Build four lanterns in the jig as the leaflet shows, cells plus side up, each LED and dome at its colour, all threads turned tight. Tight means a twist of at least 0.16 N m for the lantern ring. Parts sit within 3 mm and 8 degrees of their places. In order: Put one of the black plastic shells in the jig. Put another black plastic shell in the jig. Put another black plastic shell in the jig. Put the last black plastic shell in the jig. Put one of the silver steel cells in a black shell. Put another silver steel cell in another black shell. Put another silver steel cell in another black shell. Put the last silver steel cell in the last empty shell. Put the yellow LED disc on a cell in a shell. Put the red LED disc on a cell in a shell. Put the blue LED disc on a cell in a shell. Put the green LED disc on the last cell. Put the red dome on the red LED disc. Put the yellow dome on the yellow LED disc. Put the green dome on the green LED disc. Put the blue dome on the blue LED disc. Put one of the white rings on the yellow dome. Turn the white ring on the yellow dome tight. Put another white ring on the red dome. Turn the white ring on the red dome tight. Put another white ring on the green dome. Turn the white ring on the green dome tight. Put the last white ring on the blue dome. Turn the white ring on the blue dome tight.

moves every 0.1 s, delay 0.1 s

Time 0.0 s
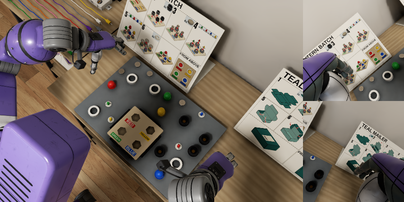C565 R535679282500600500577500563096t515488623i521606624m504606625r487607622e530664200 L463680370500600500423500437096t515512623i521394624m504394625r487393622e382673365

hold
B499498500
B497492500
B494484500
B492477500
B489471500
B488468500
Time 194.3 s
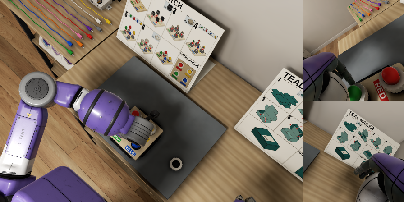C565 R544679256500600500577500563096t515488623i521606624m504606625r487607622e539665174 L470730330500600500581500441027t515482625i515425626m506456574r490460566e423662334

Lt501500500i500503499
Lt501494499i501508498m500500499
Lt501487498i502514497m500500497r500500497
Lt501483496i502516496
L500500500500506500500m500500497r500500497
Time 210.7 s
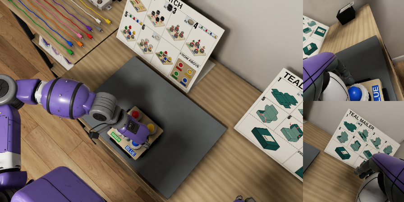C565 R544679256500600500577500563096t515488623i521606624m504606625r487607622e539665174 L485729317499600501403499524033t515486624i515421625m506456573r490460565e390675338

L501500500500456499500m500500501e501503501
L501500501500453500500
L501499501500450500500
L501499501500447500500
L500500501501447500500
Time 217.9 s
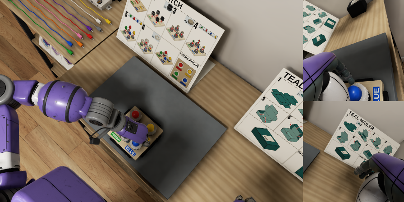C565 R544679256500600500577500563096t515488623i521606624m504606625r487607622e539665174 L485730317499600501400499507032t515486625i515421626m506457574r490460565e389674338

L500500501500452500500
L500500501500449500500
L501499500501448500500
L501499500501445500500
L501500500501445500500e558485497
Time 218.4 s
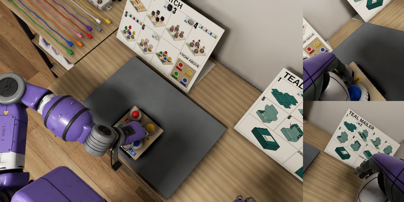C565 R544679256500600500577500563096t515488623i521606624m504606625r487607622e539665174 L485730317500600500433500426032t515486625i515421626m506457574r490460566e404674339

L500500501501445500500
L500500500501445501500e557481487
L499501499500446502500e551469480
L499500500500445502500e546466475
L499499500500445501500e539475476
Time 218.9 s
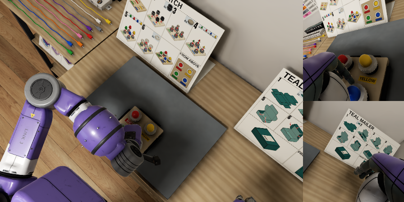C565 R544680256500600500577500563096t515488623i521606624m504606625r487607622e539665174 L485730317500600500524500403032t515486625i515421626m506457574r490460566e430662331

L499499500500445501500e532483479
L500499500500447501500e526486481
L501499499500465501500
L501499499500485500500
hold
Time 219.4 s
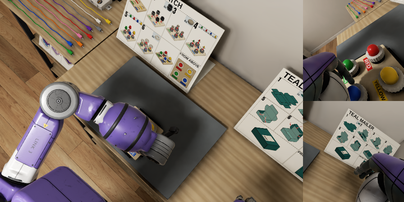C565 R544679256500600500577500563096t515488623i521606624m504606625r487607622e539665174 L485729317500600500581500442032t515486625i515421626m506457574r490460566e441656324

hold
Lt500498500i500502500
Lt500495500i500505500
Li500505500
Lt500495500i500505500
Lt499495500i500501500
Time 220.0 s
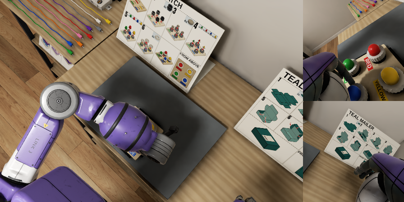C565 R544679256500600500577500563096t515488623i521606624m504606625r487607622e539665174 L484730317500600500581500442026t516482625i515425626m506457574r490460566e441656324

Lt499498499i500503499
Lt500493498i501509498m500500498r500499498
Lt501487497i501516497m500500497r500500497
L500500500500501500500t502484497i502516497m500500497r500500497
L500500500500511500500m500500497r500500497
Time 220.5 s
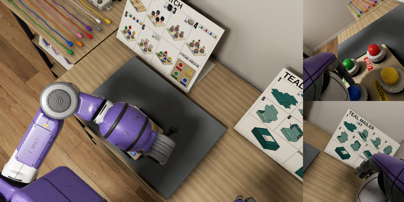C565 R544679256500600500577500563096t515488623i521606624m504606625r487607622e539665174 L484730317500600500581500442024t515480624i515427625m507457572r490460564e441656324

L500500500500523500500m500500497r500500497e493492500
L500500500500537500500m500500497r500500497
L500500500500547500500m500500497r500500497
L500501500500554500500
L500501500500555500500m500500497r500499498e462510520
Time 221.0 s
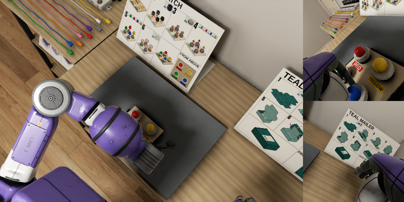C565 R544679255500600500577500563096t515488623i521606624m504606625r487607622e539665174 L484730317499600500536500407023t516480624i515427625m507457567r490460559e432654327

L500500500500555500500e454522524
L500501500500554500500e448530524
L500501500500556500500t500484497m500499498r500499499
L500500500500555500500
L500501500499554500500
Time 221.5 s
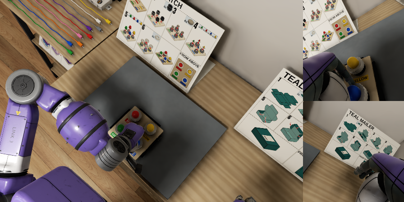C565 R544679256500600500577500563096t515488623i521606624m504606625r487607622e539665174 L485730317499600501441500419024t516480624i515427625m507456564r490458557e406665337

L500501500499554500500m500499499r500499499
L500501501499550499500e463512498
L500501500499547499500
L500501501499543500500
L501501501499543500500e498513502
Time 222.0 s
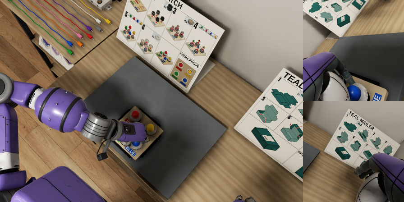C565 R544679255500600500577500563096t515488623i521606624m504606625r487607622e539665174 L484730316500600502400500497024t516480624i515427625m507455562r490457556e389672337

L501501501499543500500e507518504
L500501501499546500500e516523506
L500501500499549500500
L501501500499543500500
L501501500499533500500
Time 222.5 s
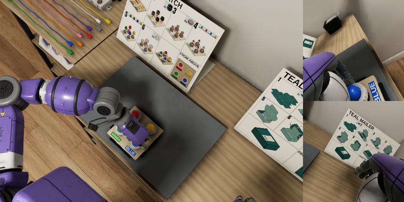C565 R544679256500600500577500563096t515488623i521606624m504606625r487607622e539665174 L484730317501600501429500570024t516480624i515427625m507455562r490457556e397680340

L500501499500524501500
L500501499500522501500
L501501500500522501500
L501501500500522501500
L500501500500522501500e522499499
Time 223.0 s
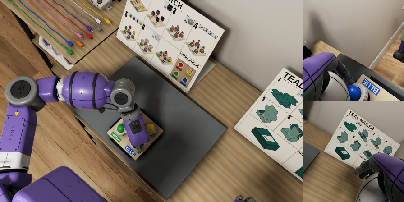C565 R544679256500600500577500563096t515488623i521606624m504606625r487607622e539665174 L484730317501600500466500594024t518480624i515427625m507455562r490457556e407682340

L500501500500522501500
L500500500500518500500
L500500500500493500500t495485497i502516497
hold
hold
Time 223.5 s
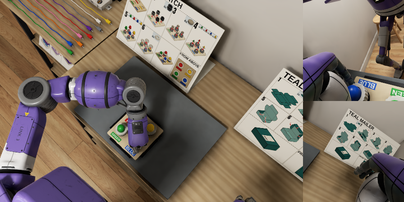C565 R544679256500600500577500563096t515488623i521606624m504606625r487607622e539665174 L484730317501600500480500598024t518479624i515427625m507455562r490457556e410682340

hold
hold
L501501500500506500500
L501501500500511500500
L501501500500514500500
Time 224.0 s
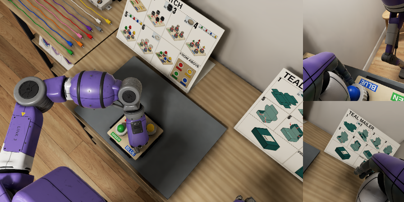C565 R544679256500600500577500563096t515488623i521606624m504606625r487607622e539665174 L484730317501600500483500599024t517480624i514427625m507455562r490457556e412682340

L501501500500514500500
L500501500500509500500t494485497
hold
hold
Lt495489498i503512498
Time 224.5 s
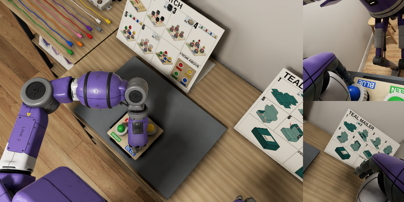C565 R544679256500600500577500563096t515488623i521606624m504606625r487607622e539665174 L484730317501600500497500600024t519480624i515426625m507455562r490457556e415683339

L501500500t498496499i501504499
Lt500501500i500499500
Lt500501500
Lt499502500i500499500
Lt499502500i500498500
L500499500t499505500i500494500m500501502r500501502
L500496500t497510500i500490500m500501506r500501505e501496500
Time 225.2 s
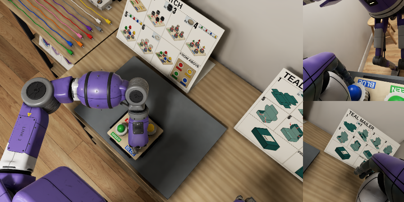C565 R544679256500600500577500563096t515488623i521606624m504606625r487607622e539665174 L484730317501600500498500600030t519483625i514422625m507455563r490457556e415683339

L500485500t497514500i501486500r500501505e498489499
L499474501500495500500t497512500m500500506r500501506
L497468504500479500500t498507500m500500506r500501505
L493471508500463500500r500501504
L488474514500454500500m500500503
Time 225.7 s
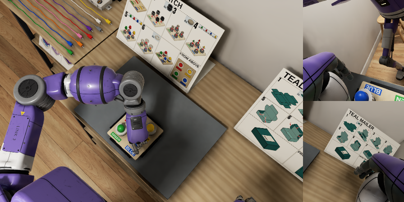C565 R544680256500600500577500563096t515488623i521606624m504606625r487607622e539665174 L483718318501600501471500596051t515499625i515409625m507456573r490459565e407677339

L483480519499452500500e445494496
L480486523499452500500e446497493
L479490524499453500500e450501490
L479491525500453500500e453503488
L479492525500452500500
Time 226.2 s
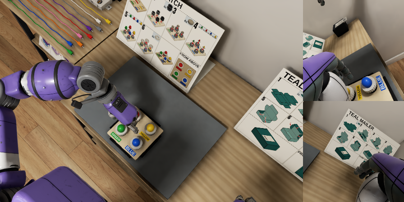C565 R544680256500600500577500563096t515488623i521606624m504606625r487607622e539665174 L473711330500600500409500540052t515499625i515409625m507456574r490460566e381676336

L481492523500452500500
L483494520499452500500
L487495515500452500500
L491496511500455500500
L496497507500471500500
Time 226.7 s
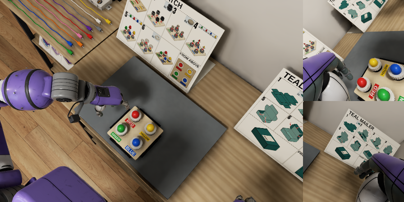C565 R544679256500600500577500563096t515488623i521606624m504606625r487607622e539665174 L465707339500600500409500458052t515499625i515409625m507456574r490460566e370679332

hold
hold
hold
hold
hold
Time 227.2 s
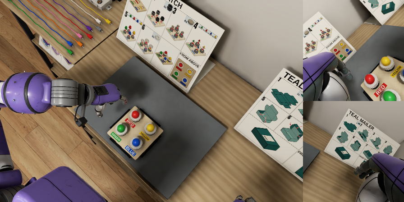C565 R544679256500600500577500563096t515488623i521606624m504606625r487607622e539665174 L465707340500600500414500449052t515499625i515409625m507456574r490460566e371678332

hold
hold
hold
hold
hold
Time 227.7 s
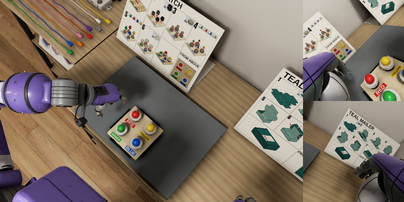C565 R544679256500600500577500563096t515488623i521606624m504606625r487607622e539665174 L465707340500600500414500449052t515499625i515409625m507456574r490460566e371678332

done
